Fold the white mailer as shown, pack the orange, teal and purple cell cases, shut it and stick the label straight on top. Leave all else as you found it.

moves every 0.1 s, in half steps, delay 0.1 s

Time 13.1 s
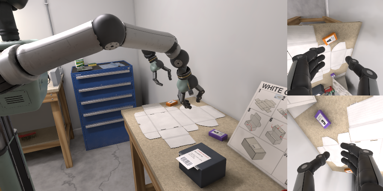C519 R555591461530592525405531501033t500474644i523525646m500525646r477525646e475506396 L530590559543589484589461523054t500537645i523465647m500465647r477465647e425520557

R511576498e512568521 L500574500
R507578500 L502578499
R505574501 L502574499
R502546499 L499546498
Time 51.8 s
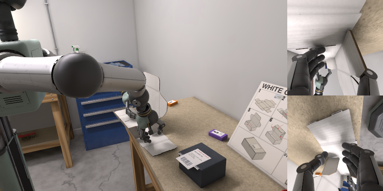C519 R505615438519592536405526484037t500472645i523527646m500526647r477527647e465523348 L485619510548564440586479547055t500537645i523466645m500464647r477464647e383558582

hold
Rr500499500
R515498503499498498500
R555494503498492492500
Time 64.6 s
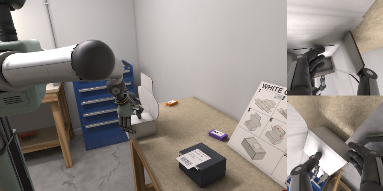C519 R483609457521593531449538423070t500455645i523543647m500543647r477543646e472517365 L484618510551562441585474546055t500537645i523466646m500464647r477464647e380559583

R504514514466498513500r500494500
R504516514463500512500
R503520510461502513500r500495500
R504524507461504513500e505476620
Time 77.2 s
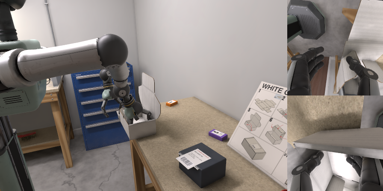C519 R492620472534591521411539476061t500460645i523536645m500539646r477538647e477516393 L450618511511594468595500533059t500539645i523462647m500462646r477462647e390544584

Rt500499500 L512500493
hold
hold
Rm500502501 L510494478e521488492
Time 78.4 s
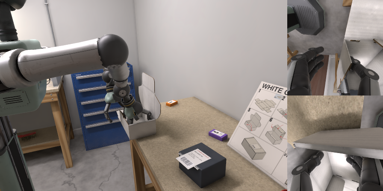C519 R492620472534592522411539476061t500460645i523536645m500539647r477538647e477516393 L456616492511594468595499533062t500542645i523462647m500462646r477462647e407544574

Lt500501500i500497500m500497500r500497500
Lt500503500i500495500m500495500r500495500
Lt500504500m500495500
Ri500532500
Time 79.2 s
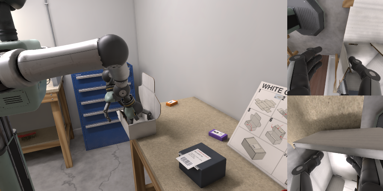C519 R492620472534592522411539476061t500460645i523536645m500539647r477538647e477516393 L453616500511594468595500533071t500546645i523458647m500457646r477457647e400543579

L473500588492492498500t500499500
L470498583486488496500
Rm500500501 L466496580479484496500
L468496579476482495500t500499500
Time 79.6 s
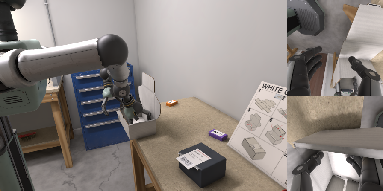C519 R492620472534592522411539476061t500460646i523536645m500539647r477538647e477516393 L446616518517590460591501541071t500546645i523458647m500457646r477457647e376541589

Rt500499500 L469496574478482494500
L482498548486488496500
Rt500500499
hold
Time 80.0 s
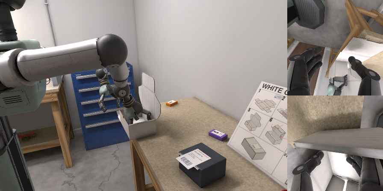C519 R492620472534591521411539476060t500460645i523536645m500538647r477538647e477516393 L442615528523585452587504548070t500545645i523458647m500457646r477457647e360539592

hold
L502500499
Ri500533500
Rm500500501 L496508500497502495500
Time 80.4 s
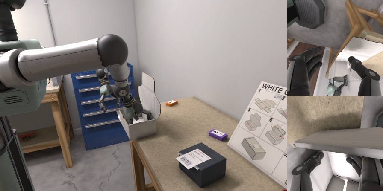C519 R492620472534592521411539476060t500460645i523536645m500538647r477538647e477516393 L442615528523585452587504548070t500545645i523458647m500457646r477457647e360539592

L482524501493504483500
L473534505489506474500
L471536506488508472500
Ri500533499 L474536506488508472500
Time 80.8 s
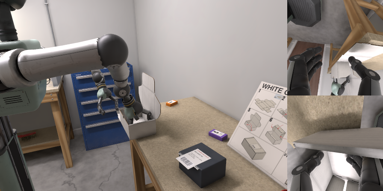C519 R492620472534592521411539476060t500460645i523536645m500538647r477538647e477516393 L437621529534577445589493544070t500545645i523458647m500457646r477457647e348538592

Rm500500501 L474538506488506472500
L474538506487506470500
L476540507487506470500
L482548513487508473500
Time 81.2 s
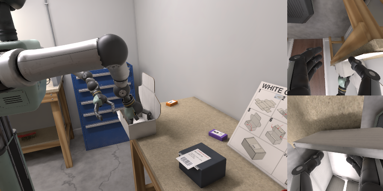C519 R492620472534592521411539476060t500460645i523536645m500538647r477538647e477516393 L432629530546563437588477541070t500545645i523457647m500457646r477457647e340537591

L492562521484510477500
L509554523487508482500
L529526518
L543504514499502498500e531514501
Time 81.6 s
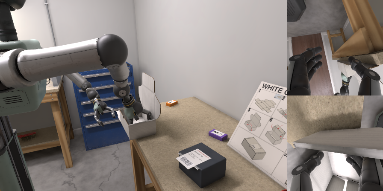C519 R492620472534592521411539476060t500460645i523536645m500538647r477538647e477516393 L433638535550551429587469539070t500545645i523457647m500457646r477457647e344544591

L548498514e533510501
Ri500532500 L538474510
L521432500
L509402488503498501500
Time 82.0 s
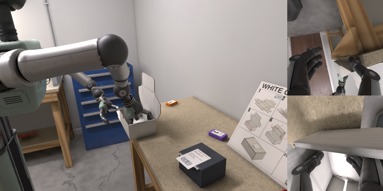C519 R492620472534592521411538476060t500461645i523536645m500538647r477538647e477516393 L441631537549551429587469538070t500545645i523457647m500457646r477457647e347542591

L509396472508496502500
L516404456513496502500
L524414442516496500500t500499500
L530434429522494498500
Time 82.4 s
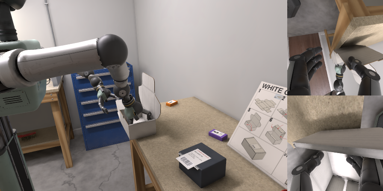C519 R492620472534592521411539476060t500460645i523536645m500538647r477538647e477516393 L444611529551557436586466538070t500545645i523457647m500457646r477457647e341535592

L536456419527490495500
L540476418531490493500
L544494432533492492500
L552506451535496489500e592534495
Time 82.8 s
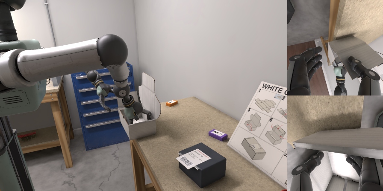C519 R492620472534592521411539476059t500460645i523536645m500538647r477538647e477516393 L452605513558567453582454535070t500545645i523457647m500457646r477457647e353540592

L564514467534502487500e596528490
Ri500531500m500501500 L555514479526504489500e575526486
L529508490513504495500e538514489
L506504499504502500500
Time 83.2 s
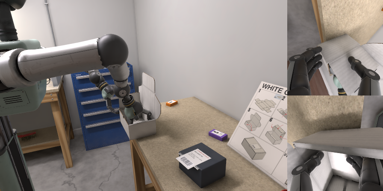C519 R492620472534592521411538476059t500460645i523536645m500538646r477538647e477516393 L462607508562570465578443524069t500544645i523457647m500457646r477457647e368544590

hold
Rm500501501
Ri500531501
L507500500505506497500
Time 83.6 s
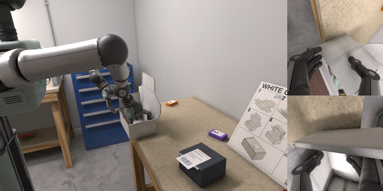C519 R492620472534592521411539476059t500460645i523536645m500538646r477538647e477516393 L462607509562570465579443524069t500544645i523457647m500457646r477457647e368544590

Ri500530501 L514500504509516492500
L516500500517522493500
L512500493522522494500t500501500
L509498488523522496500
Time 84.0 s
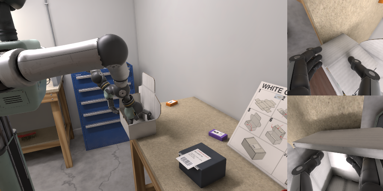C519 R492620472534592521411539476059t500460645i523536645m500538646r477538647e477516393 L464607509561571465577437506069t500544645i523457647m500457646r477457647e371544590

Rm500502501 L507498484525520499500
L509500481527518503500
Ri500529501 L511504480528516509500
L510506482527512514500
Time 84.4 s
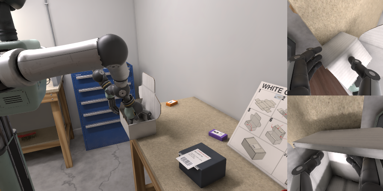C519 R492620472534592521411539476059t500460645i523536645m500538646r477538647e477516393 L465607507555578471578439484070t500545645i523457647m500457646r477456647e382543587

L511506484525508518500
L511506484525506523500r500501500
L511508487524502525500
L508506490517502518500r500502500
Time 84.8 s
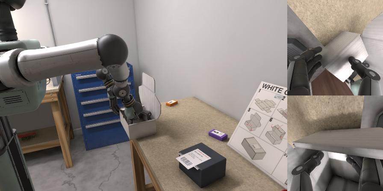C519 R492620472534592521411539476059t500460645i523536645m500538646r477538647e477516393 L466609505541590483585455471070t500545645i523457647m500457646r477456647e401539579

Ri500528502 L506504494510500508500
hold
L502502499
Rm500503502
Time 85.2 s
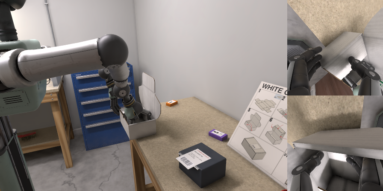C519 R492620472534592521411539476059t500460645i523535645m500537646r477538647e477516393 L467609504538591487586459469070t500545645i523457647m500457646r477456647e404538577

L505506497506502510500r500503499e528474481
L509510495514504524500t500500501e560444460
Rm500504501 L510514494519502533500e575434442
Re502524492 L510516494522500533500e578434427
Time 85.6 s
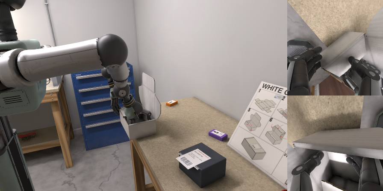C519 R492620472534592521411539476059t500460645i523535645m500537647r477538647e477516393 L467611504525597494590474465070t500545645i523457647m500457646r477458646e414529569

L511518496524498532500e574438417
L508522498524496532500r500501501e570446406
Rm500505501 L509526499524494532500e565458397
L508528502524490530500e558474394
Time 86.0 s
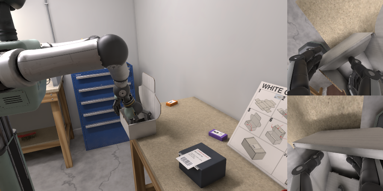C519 R492620472534592522411539476059t500460645i523535645m500537647r477538647e477516393 L469614503502599510594502465070t500545645i523457647m500457646r477457646e429517551

L506528506520484523500e540488418
L503524510513476513500e522492447
Ri500529501 L499518514508470505500t500499499e511490471
L497510518503464501500e502478487
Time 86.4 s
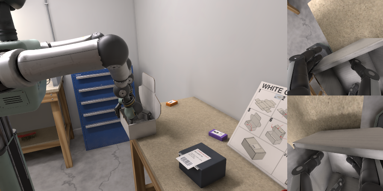C519 R492620472534591522411539476059t500460645i523535645m500537647r477538647e477516393 L469618504488597520597515482070t500545645i523457647m500457646r477456647e435514538

Rm500506500 L496506525501460502500r500503500e496474498
L494504534501458502500e494482506
L496504528503466501500r500501500e495492508
L497504523503480501500
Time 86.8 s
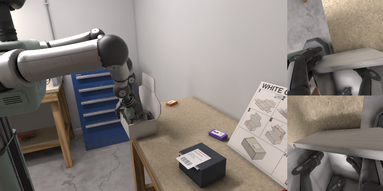C519 R492620472534591522411539477060t500460645i523536645m500538647r477538647e477516393 L468619506484597515599515505072t500546644i523457647m500457646r477457647e434509538

L499508519502490503500t500498501
L498512517502494508500t500497501
L498514517502494511500
L498518517502496511500
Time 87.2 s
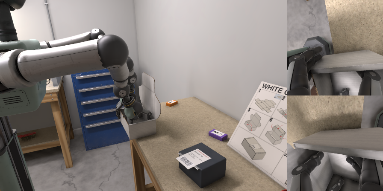C519 R492620472534591522411539477060t500460645i523536645m500538646r477538647e477517393 L468619506481597515598518506071t500545644i523457647m500456646r477456647e435510536

L497520515502502511500
L499516510502512508500
L499512505503518505500m500504501r500503500
Rm500505501 L500508500502522503500
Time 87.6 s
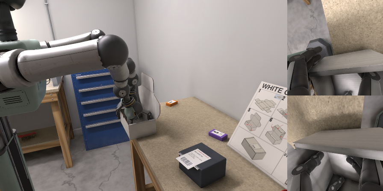C519 R492620472534591522411539477060t500461645i523536645m500538646r477538647e477517393 L468621507479596518598522497071t500545645i523457647m500456646r477456647e436511533

L499492498499516491500
L497474499495508475500m500501500
Rt500499501 L494466501491502466500t500501500m500499500r500503499
L494468501488500463500e457482581
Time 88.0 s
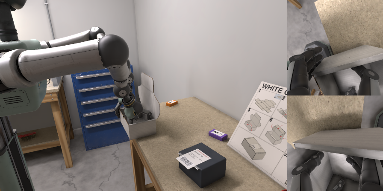C519 R492620472534591522411539476059t500461645i523536645m500538646r477538647e477516393 L468617507496598517599506488068t500543645i523457647m500458647r477457647e431505541

L496470500484500465500r500503499
L495470503482500466500
L494468501479500468500r500502500
Rt500498500 L494468501477500469500
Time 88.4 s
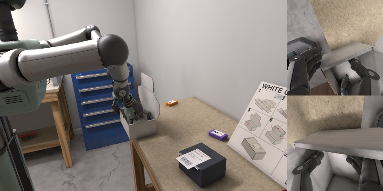C519 R492620472534591522411539476059t500461645i523536645m500538646r477538647e477516393 L467610507521598504597479490069t500544645i523457647m500457647r477458646e420503559

L494478506483492480500
L495490508490480492500
L497498506495474499500
L499502505496472500500r500500501
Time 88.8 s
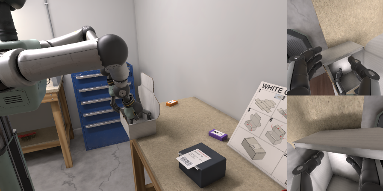C519 R492620472534591522411539476059t500461645i523536645m500538646r477538647e477516393 L466607508531595499595469504069t500544645i523457647m500457647r477458646e413504566

Ri500528502 L500508504498478504500
L501518502500490507500
L503524501499498510500
Rt500498499m500506501 L504526500499498510500r500501500
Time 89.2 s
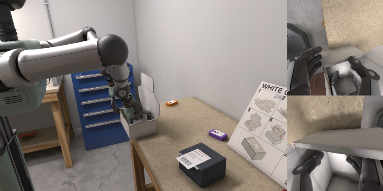C519 R492620472534591522411539476059t500461645i523535645m500537647r477538647e477516393 L465608509528596501595472514070t500545645i523457647m500457647r477457647e415505566

L503528501
L504528502501500509500
Rt500501500i500530501m500507501 Lr500500499
L504526502t500498501r500499500
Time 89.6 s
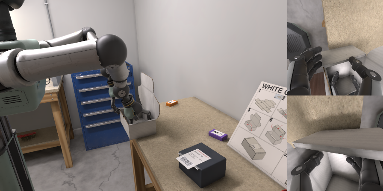C519 R491620472535591522411540477060t500459644i523534645m500537647r477538647e477517393 L465609509529596501595471514071t500546644i523457647m500457647r477458647e415506566

Rm500508501 Li500499500
R503524498503498498500i500531501 L506510503t500502502i500496500m500496500r500495500
R505514501503496498500 L509490504r500496500e502482492
R525510504 L532484507t500503502
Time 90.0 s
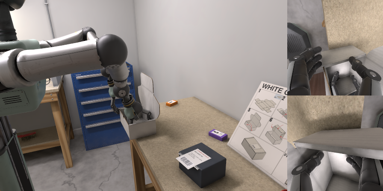C519 R492619472534591522411539475059t500462644i523537646m500540647r477538647e477516393 L466608509527596501595473514074t500547645i523455647m500455647r477454647e415505565

R553512504 L557488506500502507500i500498500
R574516503505500497500t500495501m500499500 L572494504499502503500t500501500
R577520501505502497500t500493501i500520500m500495499e501516495 L576500504498504501500t500500499
R576520499t500492501i500518500m500494499e502514503 L577502506
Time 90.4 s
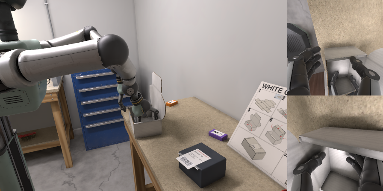C519 R506619474534591522411539476060t500464644i523544647m500542647r477538647e477516393 L480606511524597499596476513078t500549646i523453647m500454647r477452647e419505561

R574518500t500492501i500517500 L576500507500502500500
R573518501505502497500t500492501i500517500 L573498506502502499500
R576518499t500491501i500515500 L575500505502502499500
R555520498503502498500i500514501 L553502504500502500500
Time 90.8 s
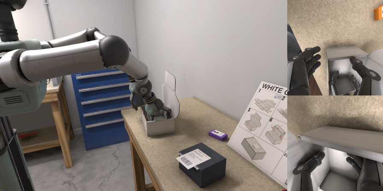C519 R521619475535591522411539477058t500462645i523543647m500538647r477538647e478518396 L497606512524597500596476511077t500549645i523453647m500454647r477453647e425507553

R525518495t500491500i500514500 L523500503
Ri500515500 L503498501
hold
Ri500515501
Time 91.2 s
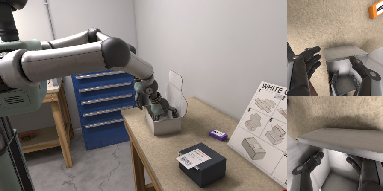C519 R524619476535591522411539478060t500460645i523540647m500538647r477538647e478519397 L500606513524597499597476511077t500549645i523453647m500454647r477453647e426507552

Ri500515501
R503504494 L496492500t500498500i500502500m500502500r500502500
R503468494 L480462502496498500500t500495500i500505500m500504500r500505500e482476517
R501428495i500514500 L466442506489492502500e466466534
R496402498t500501500i500501499m500499500r500499500 L452454510487480505500i500505500m500504500r500505500
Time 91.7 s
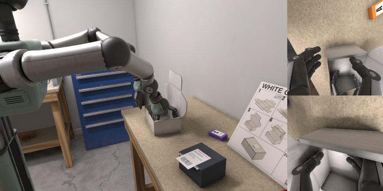C519 R525615475535591522411540478064t500456645i523551648m500538647r477538647e477514394 L498601513524597497596477513073t500546645i523456647m500456647r477455647e422503556

R493398500t500516498i500486498m500493499r500493499 L443474513486472508500i500505500m500504500r500505500
R497402499t500529494i500478498m500487498r500487498 L440486517486468508500t500496500m500505500r500505500
R491416493501504502500t500534490i500477497m500484497r500484497e489452493 L442490520484466509500t500496500
R474450471503514510500t500492501i500498500m500506501r500506501 L444490519485468511500t500499500m500501500r500501500
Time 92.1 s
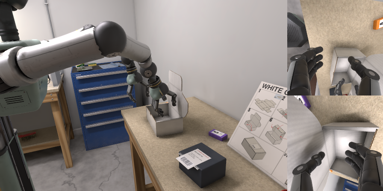C519 R524594475536590523411541479039t500473643i523536646m500530645r477529646e475503391 L486596516520598492592484535065t500543645i523461647m500461647r477461647e414503566

R455480450506524518500 L445490516487468510500t500490499i500506499m500505499r500505499
R448494440508528521500 L444488515487468510500t500498500i500501500m500501500r500501500
R448494440508528521500 L444488515487468510500
R447494441509530523500 L443488517486468508500
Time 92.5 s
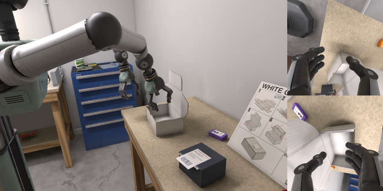C519 R515589464528593522405530497056t500463645i523537646m500537647r477537647e473502379 L474593520516598486582495558057t500538645i523464647m500463647r477463646e404504574

R446494444509530523500t500498500 L442490520484468509500m500499500r500499500
R448494443508528521500 L442490520485468511500
R447494441508528521500e481506439 L441488518485468511500e447506531
R448494440509528523500e477506437 L442488516487468510500
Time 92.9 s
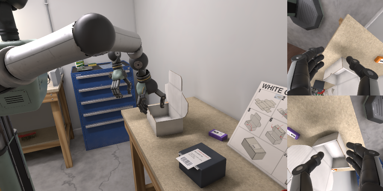C519 R504588452518596523403514520060t500461645i523538646m500538647r477537647e469504364 L462591524514597479565507576060t500539645i523463647m500462647r477462647e392506582

R449494442509528523500 L444490515486468508500
R447496441508528521500 L443488517486468508500
R448496443508528521500 L444488519487468510500
R448494443508528521500 L442490520487468510500
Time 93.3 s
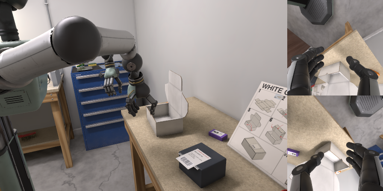C519 R492587439509596527409497541060t500460645i523538646m500538647r477537647e463507349 L449589527514595473544519588060t500539645i523463647m500462647r477462647e377510589

R448494443509528523500 L443490517486468508500
R449494442509528523500 L443488517484468509500
R449494442508528521500 L443488517485470511500
R448494443508528521500 L443490517487470510500
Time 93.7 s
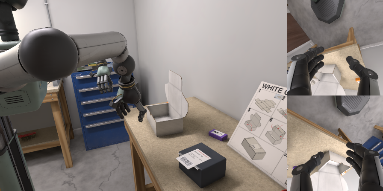C519 R481586427500595532421480559060t500460645i523538646m500538647r477537647e452512334 L437586531515593466519531593060t500539645i523463647m500462647r477462647e360515592

R448496443508526521500 L450490513489472509500
R447496441508528521500 L470494508493484504500
R455496447507524519500
R476498470504512511500
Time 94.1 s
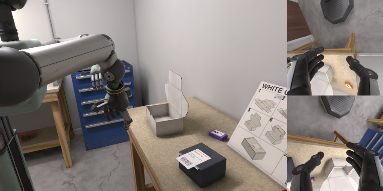C519 R470584414493592539440465572060t500460645i523538646m500538647r477537647e438519321 L429585534516591462503538593060t500539645i523463647m500462647r477462647e351518593

R493498492500504504500
hold
hold
hold
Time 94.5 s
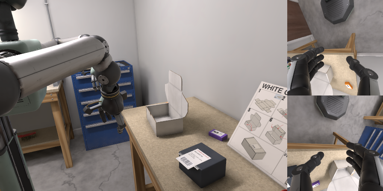C519 R468584413491591540444463574060t500460645i523538646m500538647r477537647e437519320 L429585534516591462503537593060t500539645i523463647m500462647r477462647e351518593

hold
R496498498 L495496499
R497498495 L493496500
hold
